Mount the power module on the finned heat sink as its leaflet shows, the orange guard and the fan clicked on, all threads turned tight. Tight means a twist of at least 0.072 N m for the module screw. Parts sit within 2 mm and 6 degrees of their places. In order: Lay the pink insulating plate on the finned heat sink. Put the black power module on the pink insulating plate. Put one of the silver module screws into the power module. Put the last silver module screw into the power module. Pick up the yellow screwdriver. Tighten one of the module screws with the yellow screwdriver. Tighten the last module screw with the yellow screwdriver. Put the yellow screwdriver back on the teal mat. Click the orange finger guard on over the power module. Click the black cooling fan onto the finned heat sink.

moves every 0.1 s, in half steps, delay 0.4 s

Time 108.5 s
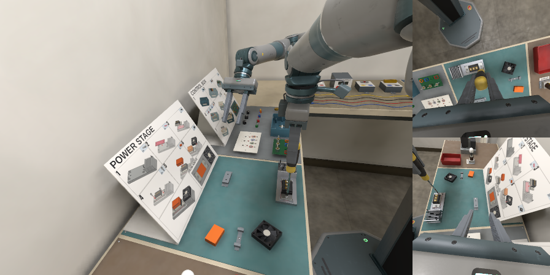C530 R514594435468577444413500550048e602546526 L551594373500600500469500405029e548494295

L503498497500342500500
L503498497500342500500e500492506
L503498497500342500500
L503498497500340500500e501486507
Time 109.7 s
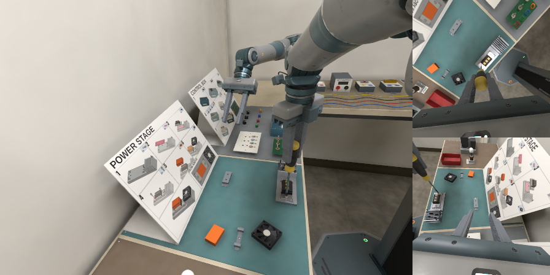C530 R514594435468577444413500550048e602546526 L551594373500600500581500558029e549490296

L503498497500342500500
L503498500500346500500e503482514
L503502500500384500500
L503508500500434500500e497506509
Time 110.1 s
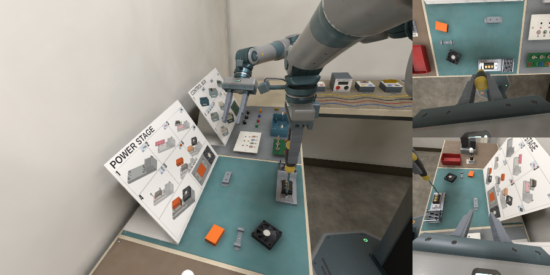C530 R514594435468577444413500550048e602546526 L551594373500600500510500599029e549488297

L503510497500512500500e491540489
L501506496500578500500e490550482
L501504496500626500500
L501502496500648500500
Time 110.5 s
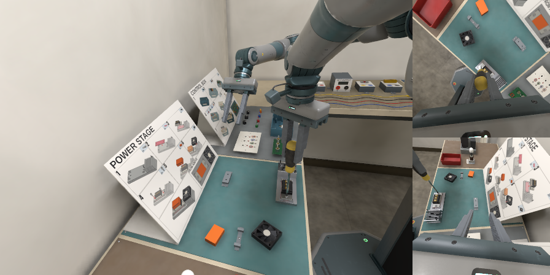C530 R514594435468577444413500550048e602546526 L551594373500600500440500580029e550485299

L501502496500658500500e496524493
L503502497500660500500
L500502497500662500500e497516494
L500502497500662500500
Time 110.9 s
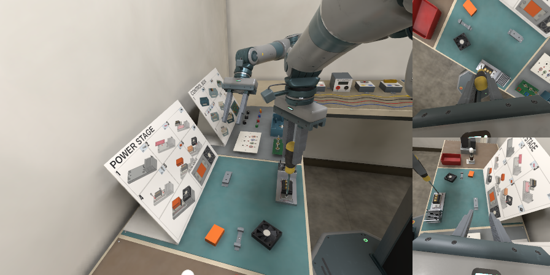C530 R514594435468577444413500550048e602546526 L551595373500600500462500593029e549489297

L500502497500662500500e499510496
L501502499501662501500
L503502497501662501500
L501502499501662501500e499508496
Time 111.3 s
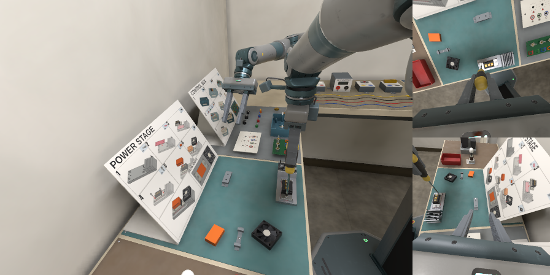C530 R514594435468577444413500550048e602545526 L551595373500600499552500585029e548492296

L501502499500662500500
L501502499500662500500
L501502499500662500500
L501502499500664500500e499510496
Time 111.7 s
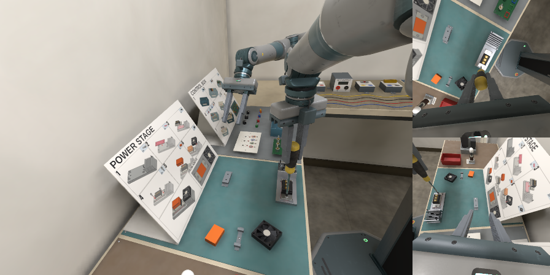C530 R514594435468577444413500550048e602546526 L551595373500600500596500528029e548494295

L501502499500664500500
L503502497500662500500
L503502497500662500500e499508499
L503502497500662500500
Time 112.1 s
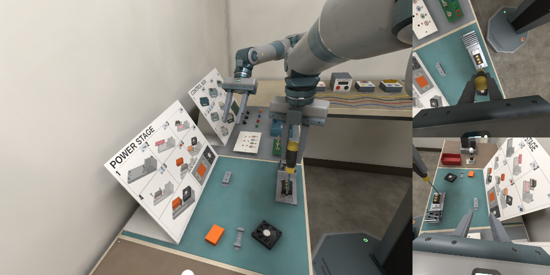C530 R514594435468577444413500550048e602546526 L551595373500600499584500446029e548495295

L503502497500662500500
L503502497500662500500e499510499
L503502497500660500500
L503502497500624500500
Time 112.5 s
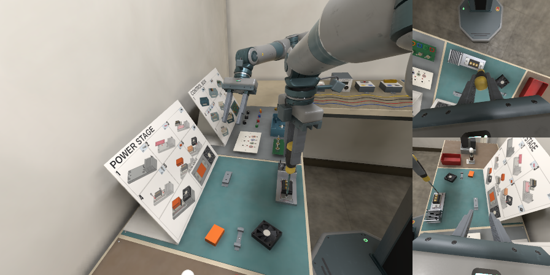C530 R514594435468577444413500550048e602546526 L551595373500600500515500401029e548496295

L503502497500578500500
hold
hold
hold
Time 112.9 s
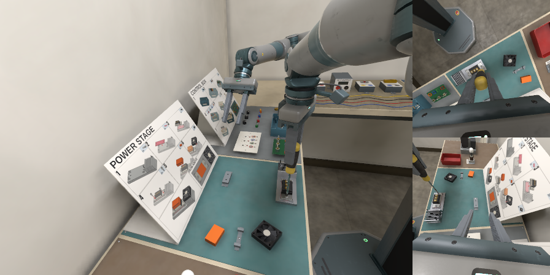C530 R514594435468577444413500550048e602546526 L551595373500600500429500430029e548497294

hold
L503496497500496500500
L503492497500484500500
L503490497500444500500e501486501
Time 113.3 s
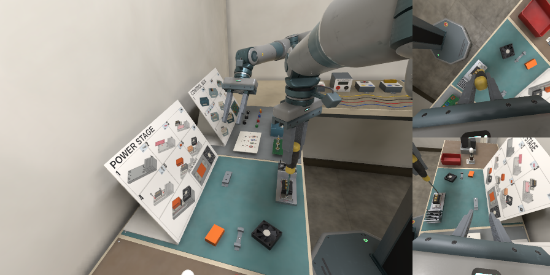C530 R514594435468577444413500550048e602546526 L551595373500600500414500448029e547497294

L501490499500400500500
L501494499500366500500
L501496499500350500500
L503498497500344500500e500494503
L503498497500342500500
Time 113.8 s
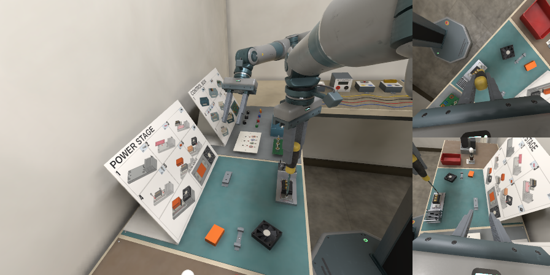C530 R514594435468577444413500550048e602546526 L551595373500600500419500442029e548497294

L503498497501342501500
L503498497501342501500e501492504
L503498497501342501500
L503498497500342500500
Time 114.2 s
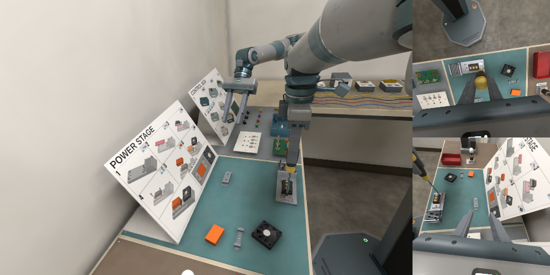C530 R514594435468577444413500550048e602545526 L551594373500600500478500402029e548496294

L503498500500342500500e500492508
L501498499500342500500
L501498499500340500500e501486507
L503498497500340500500
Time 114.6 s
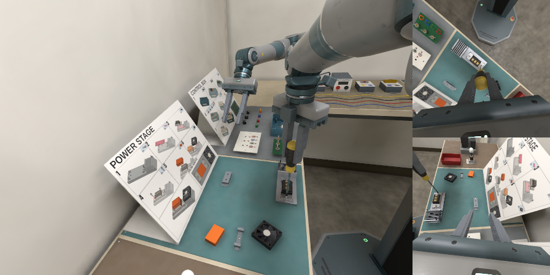C530 R514594435468577444413500550048e602545526 L551594373500600500558500419029e548494295

L503498497500340500500
L504498499501342501500
L503498497501342501500e503486508
L503498497501342501500
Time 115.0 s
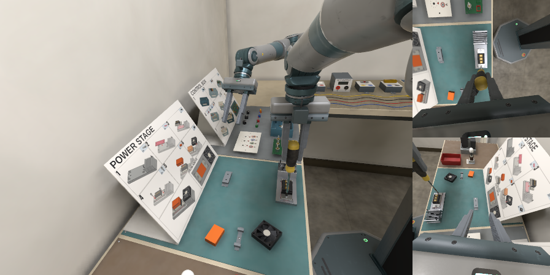C530 R514594435468577444413500550048e602546526 L551594373500600500599500489029e548492295

L503496497500340500500
L501496499500340500500
L501498499500340500500e502486513
L501498499500342500500
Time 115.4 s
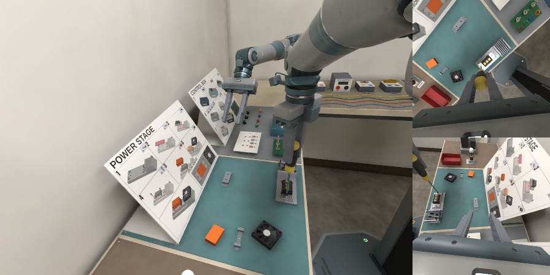C530 R514594435468577444413500550048e602546526 L551594373500600500575500566029e548491296

L503498497500346500500
L504504499500384500500
L504508499500434500500
L503510497500512500500
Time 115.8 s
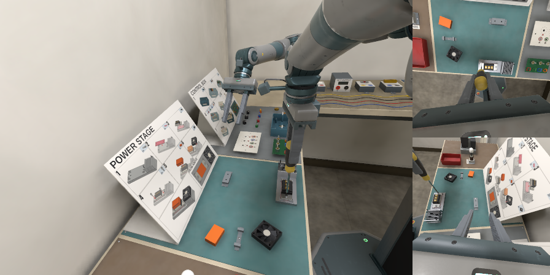C530 R514594435468577444413500550048e602546526 L551594373500600500500500600029e549488297

L501506499500578500500e496514501
L501502499500626500500
L503502497500648500500
L503502497500658500500e497516494
